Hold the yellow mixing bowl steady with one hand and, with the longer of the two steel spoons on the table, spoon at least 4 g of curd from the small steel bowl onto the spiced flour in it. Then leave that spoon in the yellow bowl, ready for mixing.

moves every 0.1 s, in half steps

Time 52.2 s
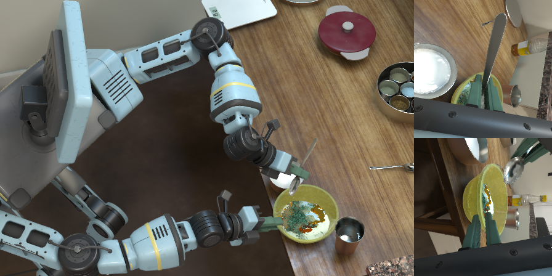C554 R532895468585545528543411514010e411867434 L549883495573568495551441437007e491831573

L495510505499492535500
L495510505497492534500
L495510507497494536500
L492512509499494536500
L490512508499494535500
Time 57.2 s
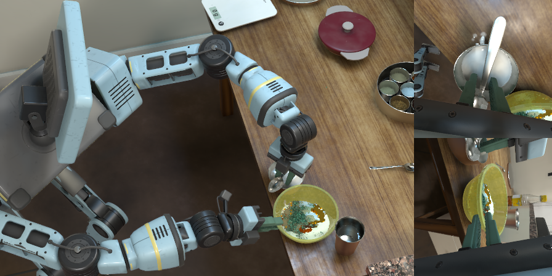C554 R532895468585545528543411514010e411867434 L537903506487599496578508438023e495842568

L516494520478498510500
L522490523471498515500
L525490527468496516500
L523490527469496514500
L518492522475498511500
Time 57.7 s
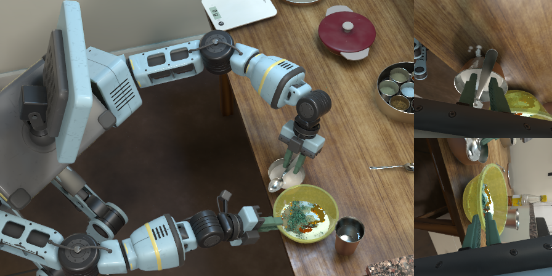C554 R532895468585545528543411514010e411867434 L543900513476592470580501440023e495847577

L514494513482498509500
L507496505
hold
hold
L500502500500500500500
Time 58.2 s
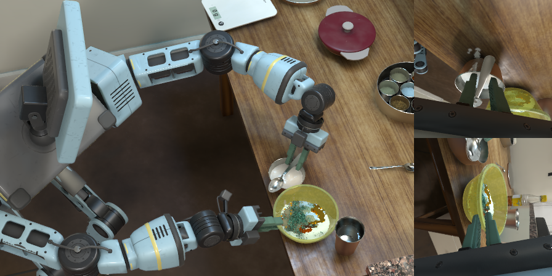C554 R532895468585545528543411514010e411867434 L544899514473590465580500440023e495848578

hold
hold
hold
hold
hold
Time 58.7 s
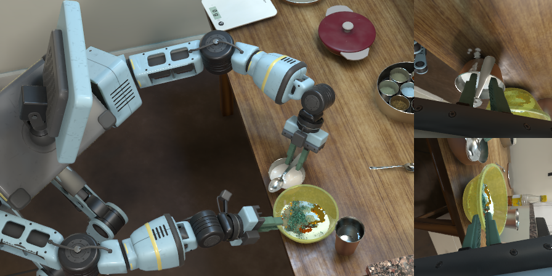C554 R532895468585545528543411514010e411867434 L544899514473590465580500440023e495848578

hold
hold
hold
hold
hold
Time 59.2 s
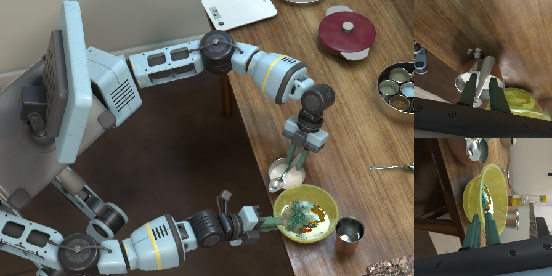C554 R532895468585545528543411514010e411867434 L544899514473590465580500440023e495848578

hold
hold
hold
hold
hold
